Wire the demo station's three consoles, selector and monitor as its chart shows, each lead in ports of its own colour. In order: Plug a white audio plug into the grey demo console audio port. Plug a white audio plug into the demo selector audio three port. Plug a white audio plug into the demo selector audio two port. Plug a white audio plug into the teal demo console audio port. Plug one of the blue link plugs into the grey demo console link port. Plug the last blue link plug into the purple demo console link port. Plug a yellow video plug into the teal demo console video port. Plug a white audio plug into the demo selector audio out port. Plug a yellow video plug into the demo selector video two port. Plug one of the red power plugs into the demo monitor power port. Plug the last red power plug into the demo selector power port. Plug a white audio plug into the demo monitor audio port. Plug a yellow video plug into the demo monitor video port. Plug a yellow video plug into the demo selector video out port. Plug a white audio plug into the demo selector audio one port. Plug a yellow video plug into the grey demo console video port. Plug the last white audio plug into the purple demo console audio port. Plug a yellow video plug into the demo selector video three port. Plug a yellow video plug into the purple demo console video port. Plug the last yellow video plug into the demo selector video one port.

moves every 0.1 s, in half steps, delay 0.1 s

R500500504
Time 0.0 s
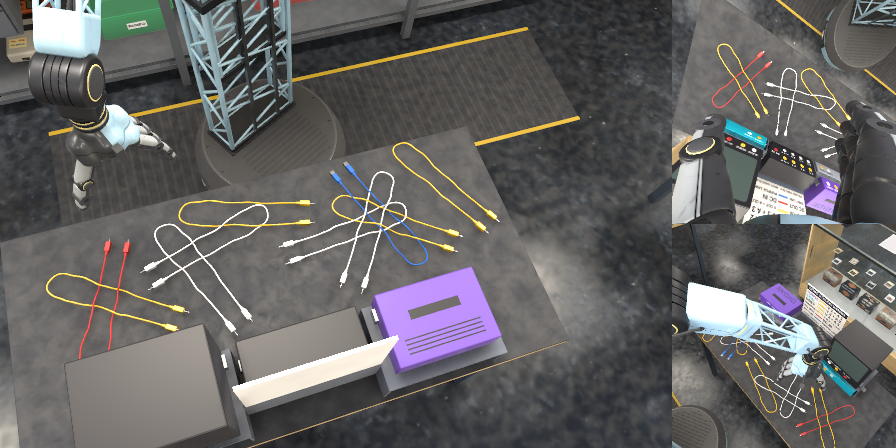C565 R414742386499600500569501572152t500408676i530590678m500590678r470590678e431606485

Ri500503499r500503499
Ri500513494r500513494
Ri500520490r500520490
Ri500528482r500528482
Ri500522485r500522485
Ri500515489r500515489
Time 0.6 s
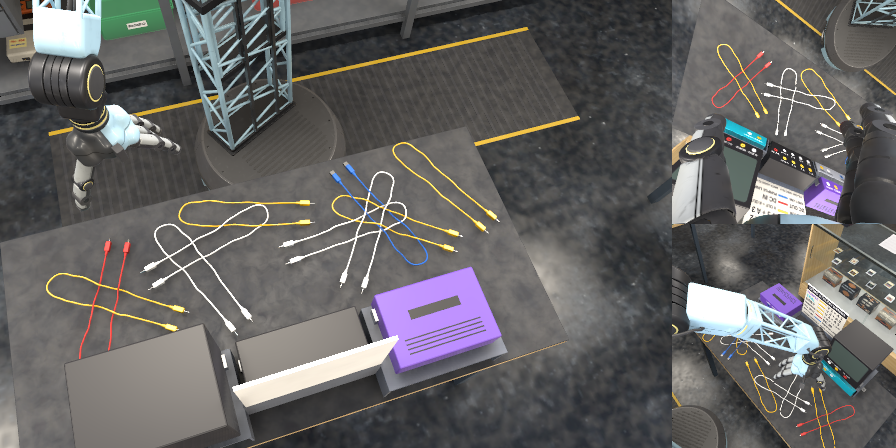C565 R415742386499600500569500572152t500408676i530609669m500590678r470609669e431606485

Ri500507494r500507494
hold
hold
R503490505500502500500t500504500m500497500
R507474505500506500500t500507500m500493500
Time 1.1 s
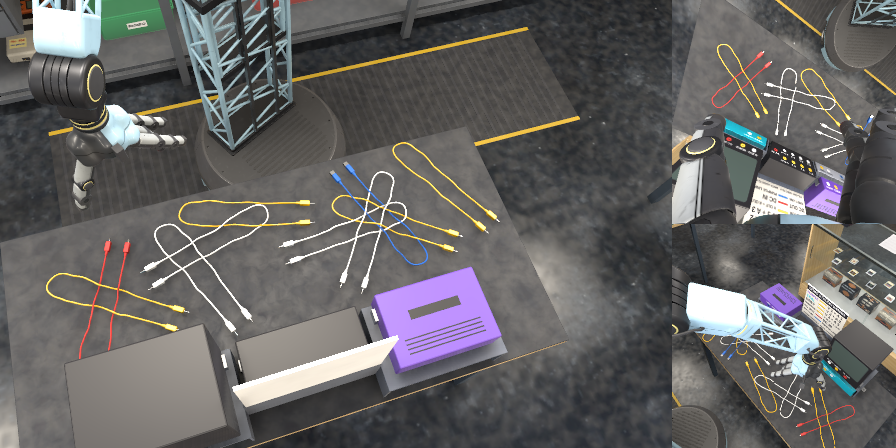C565 R414742386499600500569500572152t500407676i530621660m500590678r470621660e431606485

R525480506500524500500t500510500m500490500
R546506508497546499500t500511500m500490500
R557530506500562500500t500510499m500490499
R554538505500568500500t500508499m500490499
R547536505500568500500t500506499m500489499
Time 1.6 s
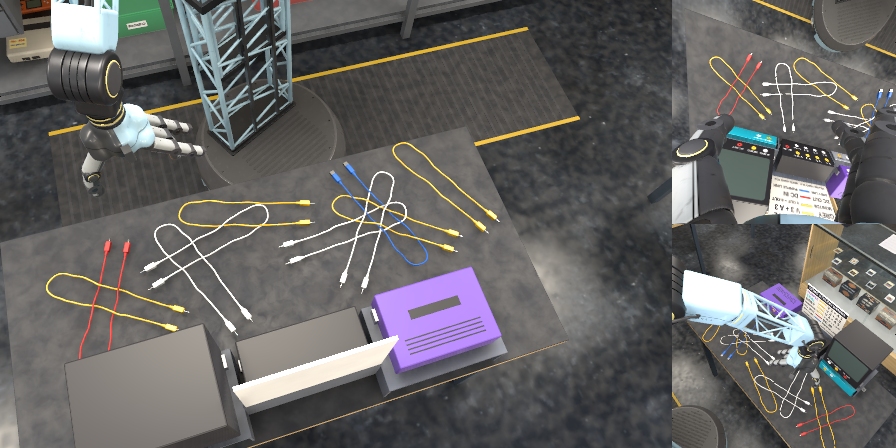C565 R423742386499600500588501547132t500421676i530621661m500576679r470620661e439604484

R542534508500568500500t500506500m500489500
R539532507503568501500t500507500m500489500
R538532506504568500500t500508500m500489500
R535530505506568499500t500508500m500489500
R534528506508568498500t500509500m500489500
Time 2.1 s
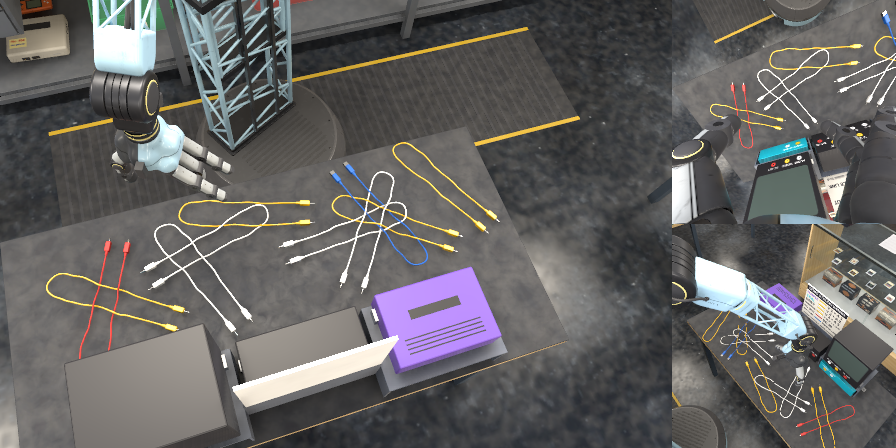C565 R434751387500600501599500484106t500430676i530620661m500560678r470620661e450605477

R534526506509568495500t500509500m500488498
R534526506510568494500t500509500m500488493
R531528505511568491500t500509500m500488488
R531528505510566489500t500509500m500489485
R529526506510566485500t500509500m500490489
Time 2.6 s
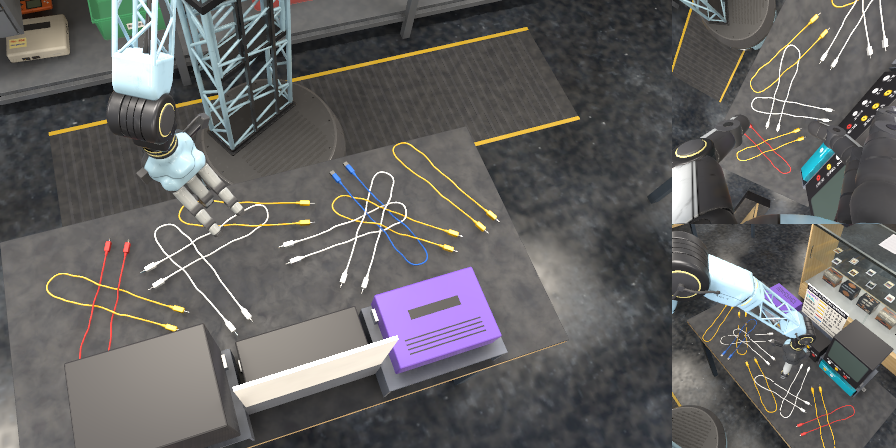C565 R443759387508599508569501428076t500442676i530620661m500541671r470620661e457610469

R527526507509566481500t500509496m500490494
R525526506507564480500t500511491m500491498
R526526505505564476500t500511486m500494499
R527526507503564473500t500511485m500496500
R527526510499564470500t500510489
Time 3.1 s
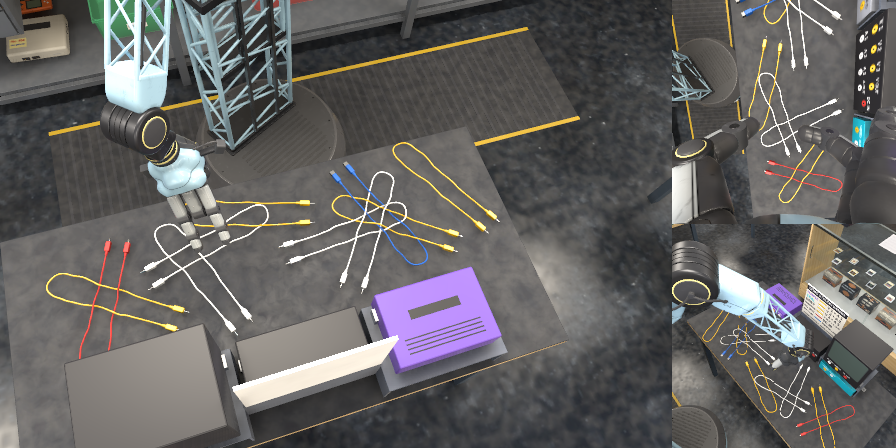C565 R452766388528596505514501401046t500457668i530620661m500527660r470620661e453614466

R527524510495564471500t500509494
R529526511492562470500t500507499
R527524510488554472500t500506501
R521520508487544478500t500497502m500496498
R517516509487536482500t500503501i500503497m500500499r500503497
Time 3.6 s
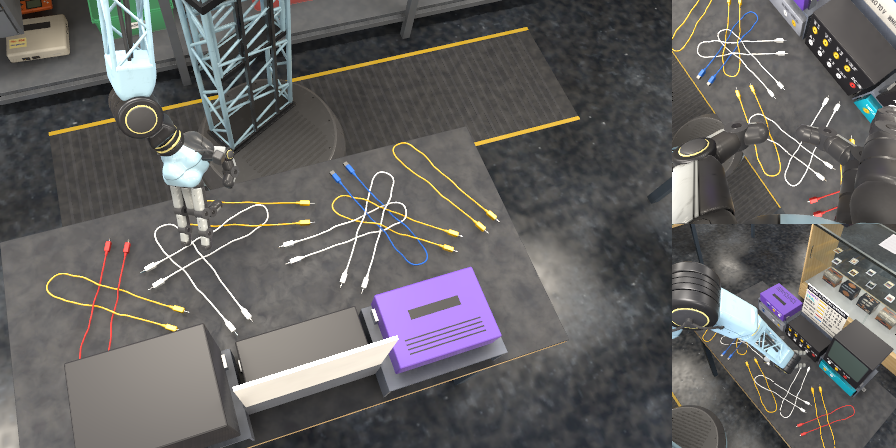C565 R460773389547586479459501409031t500470657i530620661m500525660r470620661e436616470

R518514508488532484500t500503500m500501500
R513510506490526487500m500502501
R508508507492518491500i500503497r500503497e442540504
R508506507492514493500e455538498
R510506506492514493500i500503497r500503497e459538496
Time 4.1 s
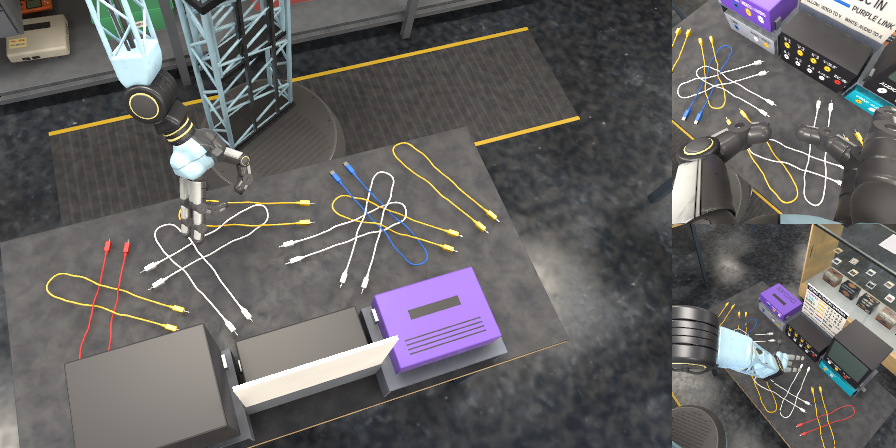C565 R464776389549577460436501423028t500473658i530619662m500525660r470619662e416622478

R511508507492514493500i500503497r500506494e464538493
R511510507493512492500i500503497
R514508508494512494500
R511508507494514494500i500505496e498524480
R511508507494516494500e513516471
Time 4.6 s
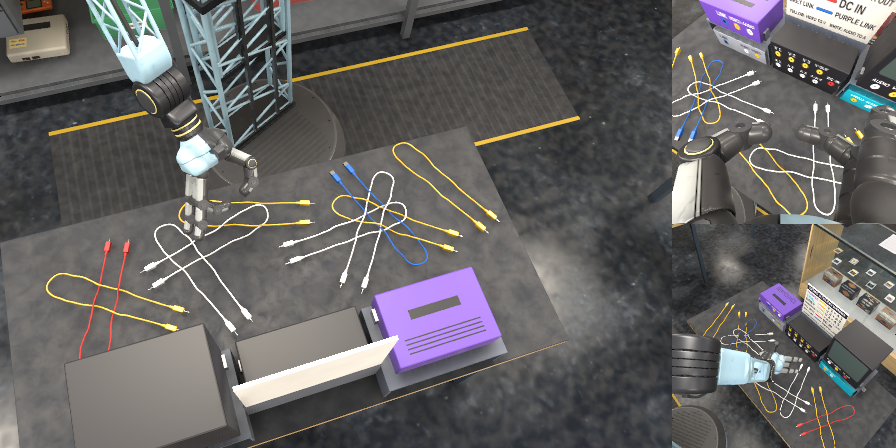C565 R466778389548572450427500431028t500473658i530616665m500525660r470619662e407628480

R517514509492518493500e537512455
R521518508490522494500i500505496e558512441
R523520507487526494500i500504496e560518437
R520518507487526494500e547528442
R521522508486526492500i500504496
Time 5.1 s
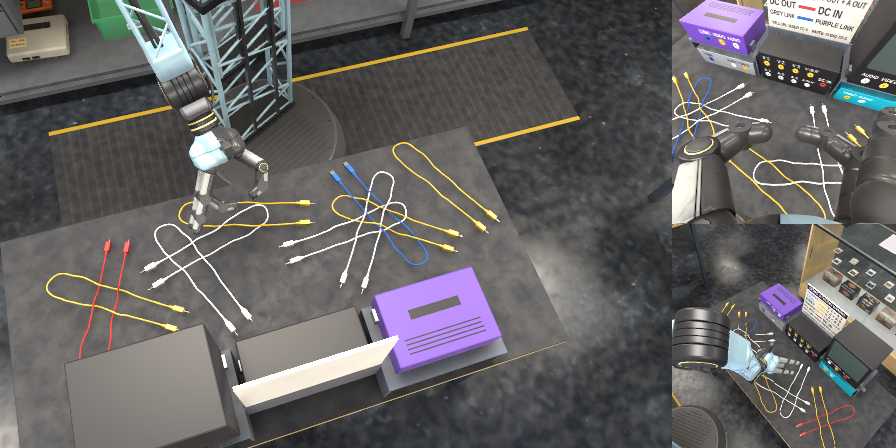C565 R470781390541565436416500446028t500473658i530622660m500525660r470619662e419627470

R537532508483532491500
R547540509483534491500
R536530509488524495500
R513512506
hold
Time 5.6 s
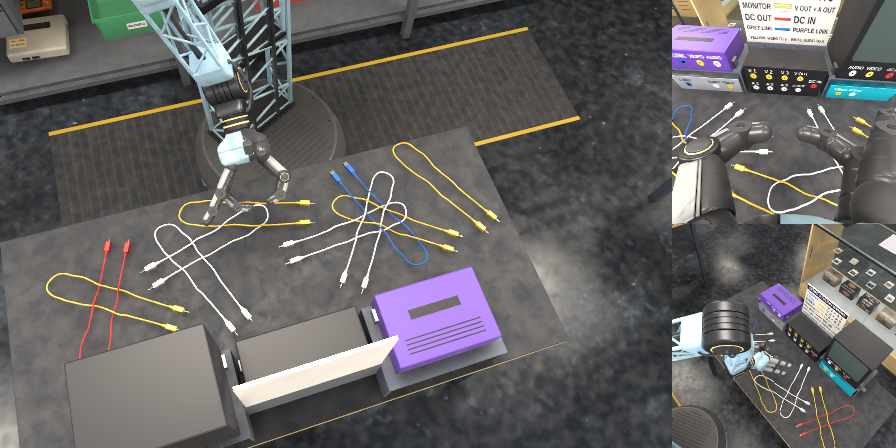C565 R479788390527554420405500468028t500473658i530621660m500525660r470619662e429639455

Ri500505496
hold
Ri500503497
R501502506
R502502508
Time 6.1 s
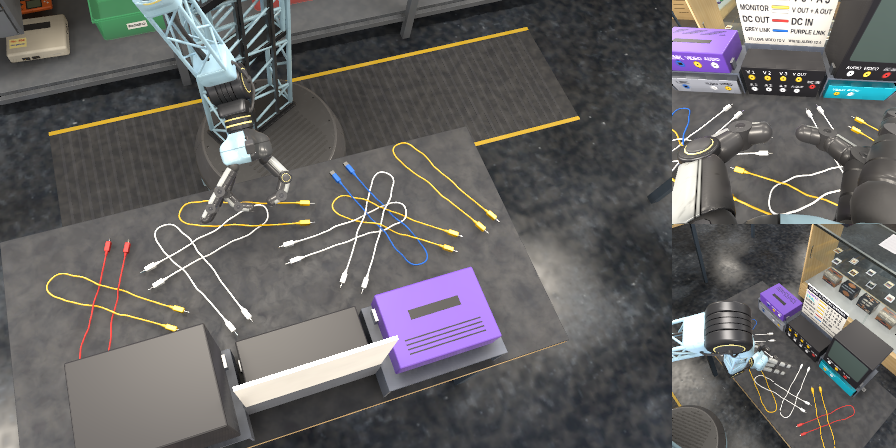C565 R479788390526553419405500469028t500473658i530625657m500525660r470619662e430640454

hold
hold
hold
B500500497
B500500488
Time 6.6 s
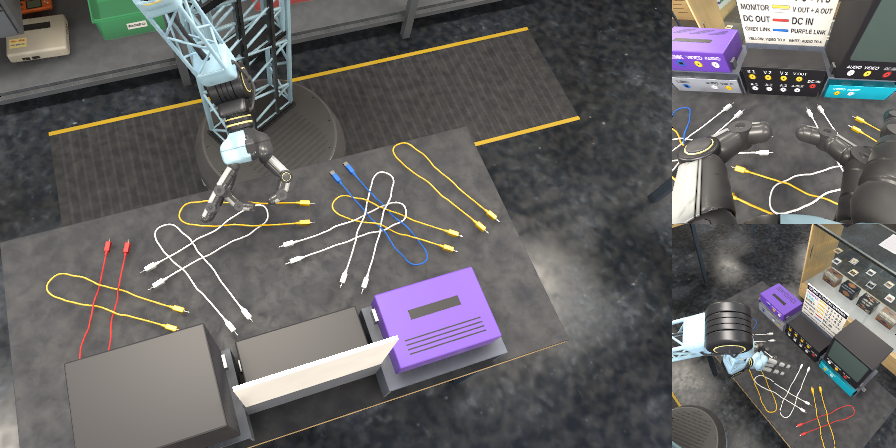C565 R479789391526553419405500469028t500473658i530625657m500525660r470619662e430640454

B500500476
R498500504 B500500464
R498500504 B500500452
R498500504 B500500443
R497500502500500500500 B500500436
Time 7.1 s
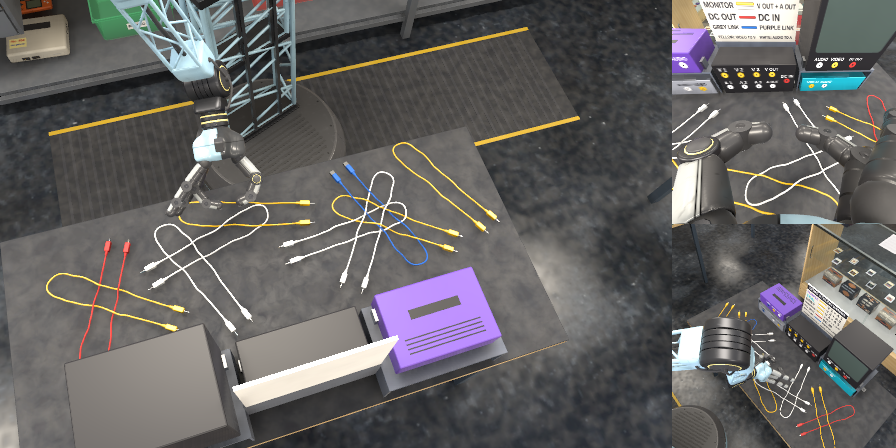C565 R458788391516553417402500481028t500473658i530625657m500525660r470619662e419640458

B500500431
B500500428
B500500428
R505496509 B500500430
B500500435
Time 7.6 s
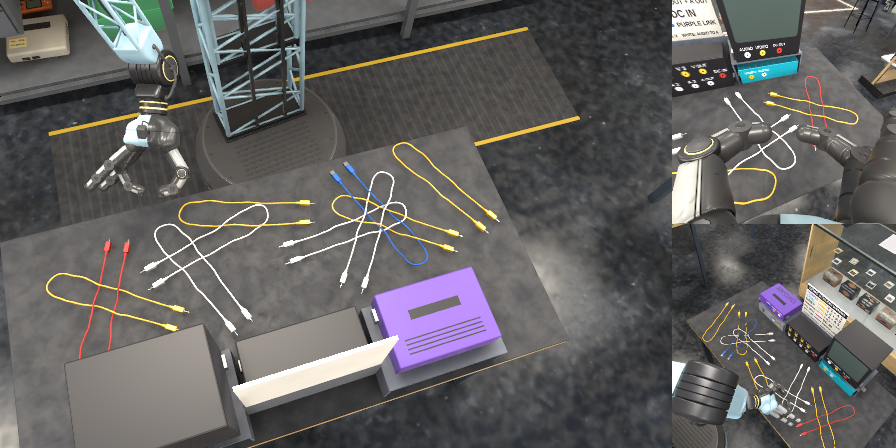C565 R413789399494553415400500507028t500473658i530625657m500525660r470619662e393640475

B500500442
R500502500 B500500452
B500500462
B500500475
R500502500 B500500487
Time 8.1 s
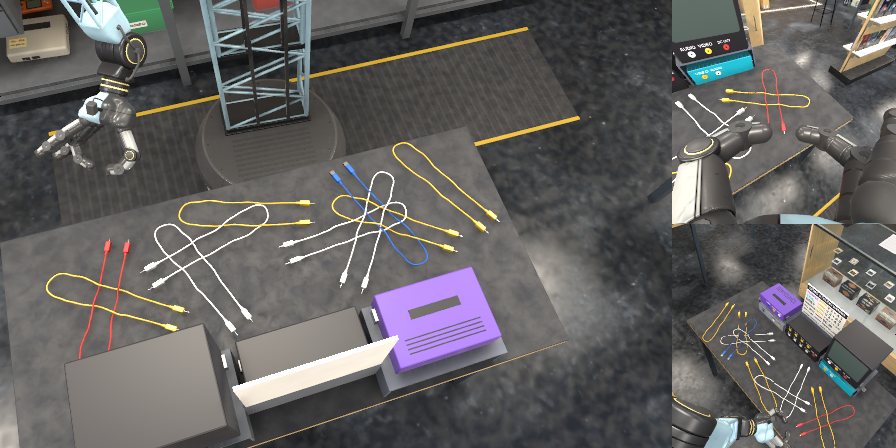C565 R385788412479553418403500525028t500473658i530625657m500525660r470619662e377640492

R502502499 B506500492
B518499484
R500502500 B533499471
B546498461
B554498454
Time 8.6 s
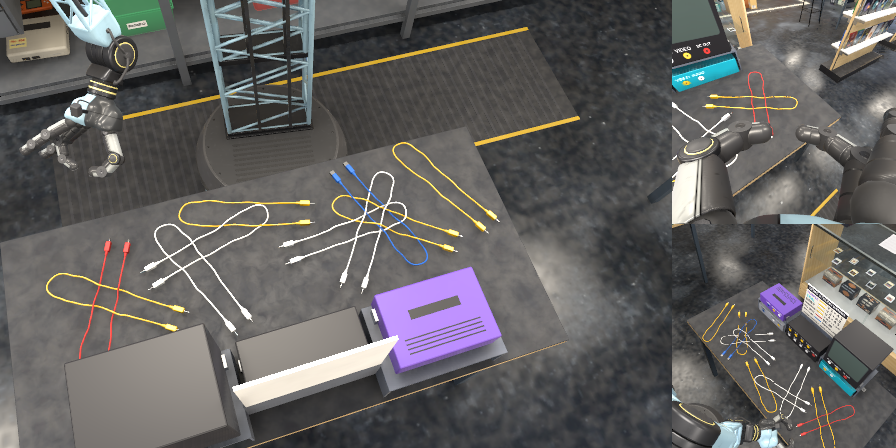C565 R375788409472553420405500533028t500473658i530625657m500525660r470619662e374640491

B555497452
B551498454
B542498464
B528499475
B513499490
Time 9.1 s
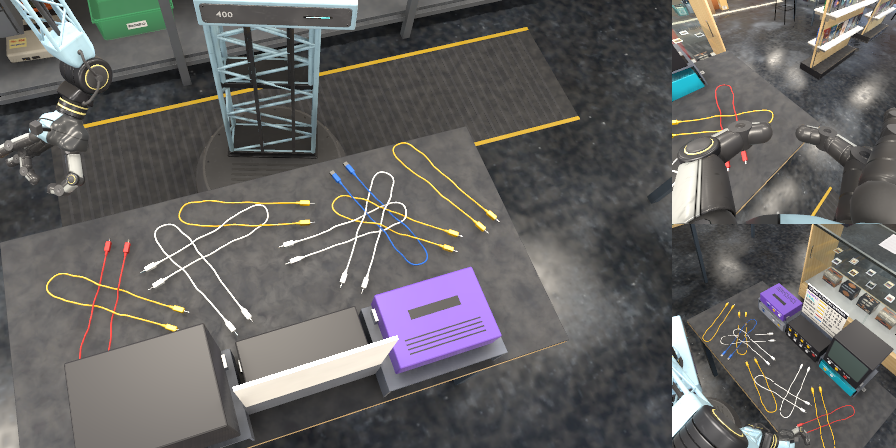C565 R355789400460553426412500548028t500473658i530625657m500525660r470619662e367640481

R503498505
hold
hold
hold
hold
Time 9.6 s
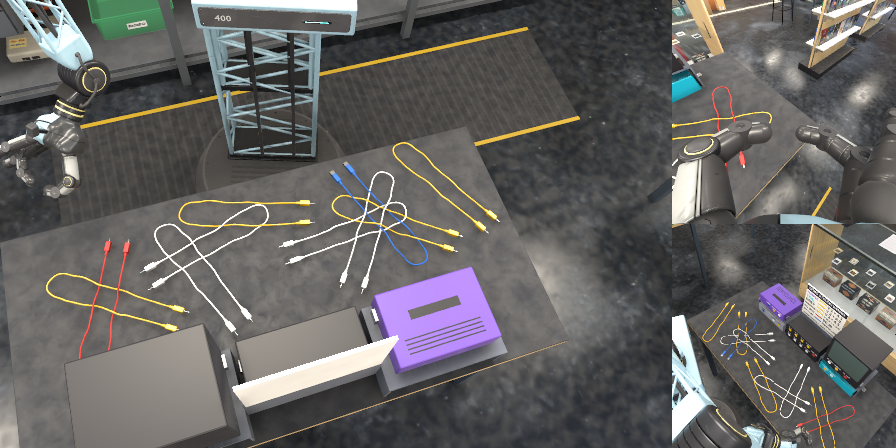C565 R355788399459553426412500548028t500473658i530625657m500525660r470619662e367640479

hold
hold
hold
B500500500
R503500501
R504502500
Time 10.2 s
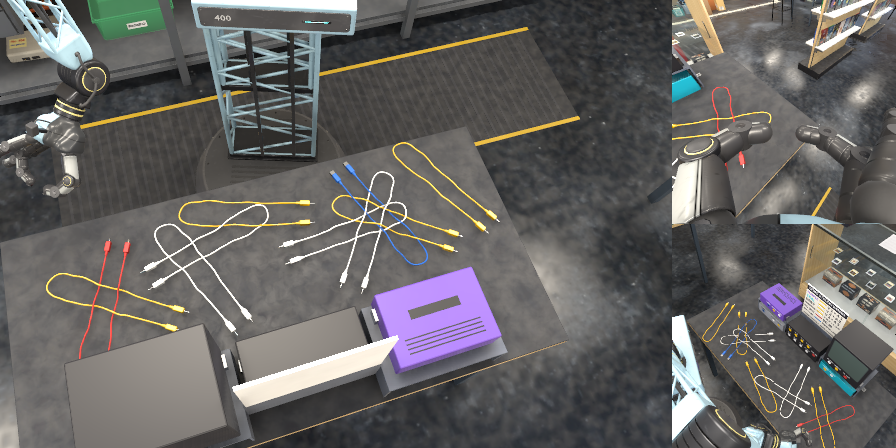C565 R355788399459553426412500548028t500473658i530625657m500525660r470619662e367640479

R507502496499498498500
R510502494500498496500
R514502492500496496500
R517504490500496496500e508500474
R521504488500496496500e510500469
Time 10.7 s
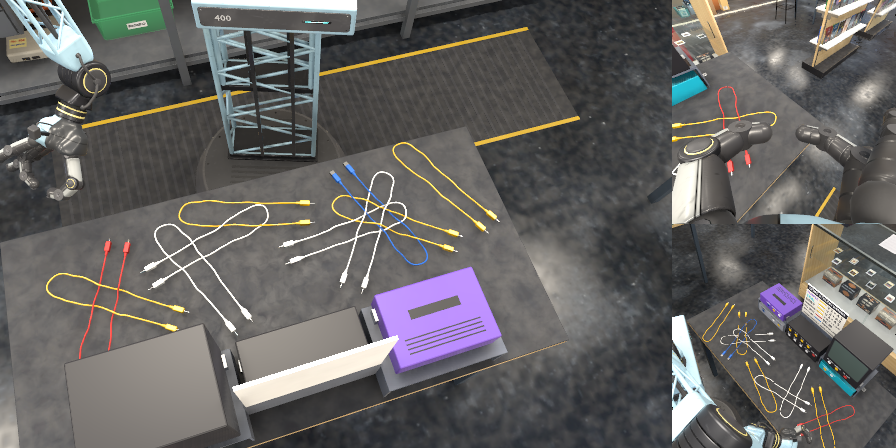C565 R357789398462554425412502547028t500473658i530625657m500525660r470619662e367640479

R524504486500496496500e510500469
R528504484500494493500e511500471
R529504483500494493500e512498472
R535504480500492493500e512498470
R538504478501492490500e513498467
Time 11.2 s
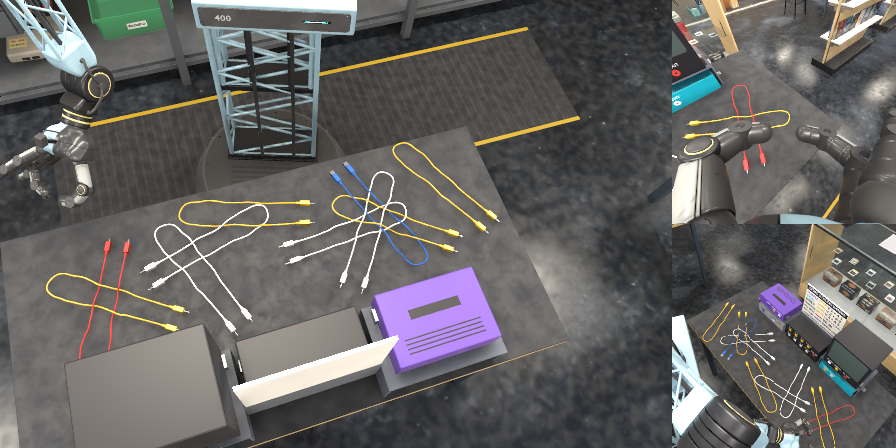C565 R365790392469556423410507542028t500473658i530625657m500525660r470619662e369639473

R539504480501492490500e515498466
R543506479501492490500e516498463
R547508477503492489500e517498462
R550506475503490489500e519498461
R554508478504490486500e521498460
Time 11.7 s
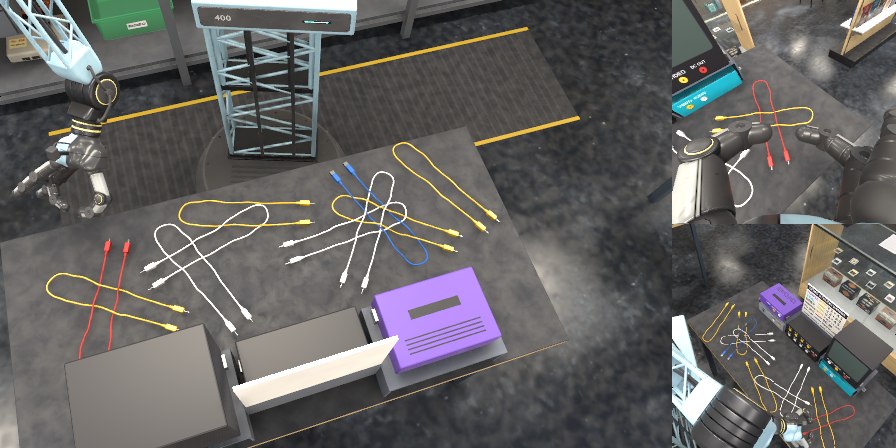C565 R377791386480560422408516536028t500473658i530625657m500525660r470619662e372638467

R557508478504490486500e522496459
R560508479505490488500e524496458
R562508480506488487500e526496457
R563508482506488487500e526496457
R566508482508488486500e527496459
